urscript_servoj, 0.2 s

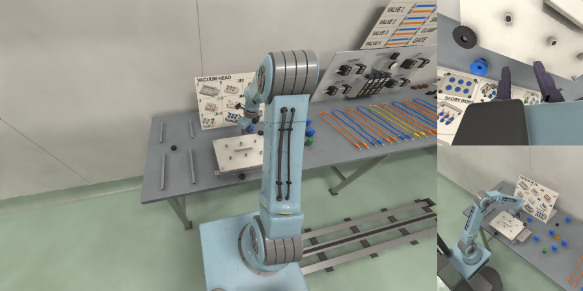R joints 7 29 -7 103 -10 56 113, 546 -102 110, 1 0 -100, -59 81 0, 36. Torso joints 499. Base. Camera 17 169 625, 65 -14 -75, -21 -98 0
servoj([0.1165, 0.5023, -0.1263, 1.7974, -0.1753, 0.9826, 1.9661])
rq_move(127)
set_torso([0.499])
set_base([0.000, 0.000, 0.0000])

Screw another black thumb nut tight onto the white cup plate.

servoj([0.0757, 0.4971, -0.0450, 1.8175, -0.2198, 0.9602, 1.8043])
